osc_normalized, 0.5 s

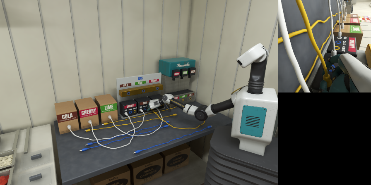R 762 -300 42, 65 -39 -65, 51 86 0, 1, tips 20 35 105, 23 58 108, 7 46 62, -10 43 55, -22 42 51. Base. Camera 74 1001 753, 49 -80 -35, -85 -52 0

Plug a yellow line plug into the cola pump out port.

[-0.001, 0.001, 0.002, 0.000, 0.000, 0.000, 0.71, -0.008, -0.062, 0.015, -0.017, 0.077, 0.004, 0.000, -0.010, 0.047, 0.005, -0.016, 0.026, 0.004, -0.010, 0.027, 0.000, 0.000, 0.000]
